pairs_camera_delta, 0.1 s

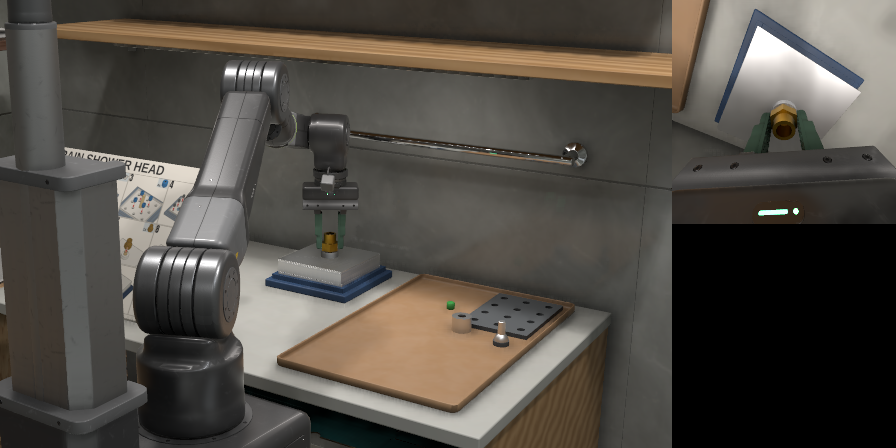R -12 37 2047, -1 96 27, -100 0 -3, 32. Base. Camera 677, 1 -96 -27

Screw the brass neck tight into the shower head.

position x=+0 y=+1 z=+0 rotation rx=-0.1 ry=+0.8 rz=+0.2 grip=+11 | base forward=+0 left=+0 turn_left=+0.0
